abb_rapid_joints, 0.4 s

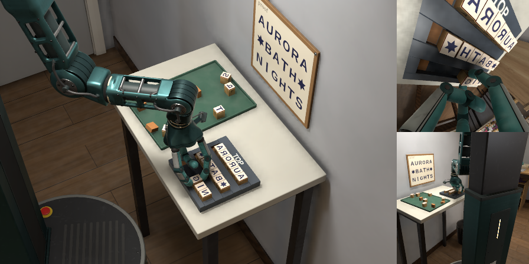R joints 19 9 85 9 -102 49, 432 -157 42, 18 -43 -88, 35 -81 47, 32, tips 0 30 107, 19 11 157, -19 11 157. Torso joints 791. Base. Camera 391 -1190 1357, 4 67 -74, 100 -8 -2
MoveAbsJ [18.8,9.5,84.6,8.7,-102.4,49.1], vmax, fine, tool0;
g_MoveTo 32.1;
Set_thumb [0.0,29.6,106.6];
Set_index [18.9,10.9,157.0];
Set_middle [-18.7,10.8,157.0];
Set_torso [791.3];
Set_base [0.0,0.0,0.0];

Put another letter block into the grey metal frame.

MoveAbsJ [19.1,9.7,83.6,8.7,-101.7,48.6], vmax, fine, tool0;
g_MoveTo 17.4;
Set_thumb [0.0,29.5,106.7];
Set_index [7.3,4.1,152.3];
Set_middle [-6.9,3.9,152.4];
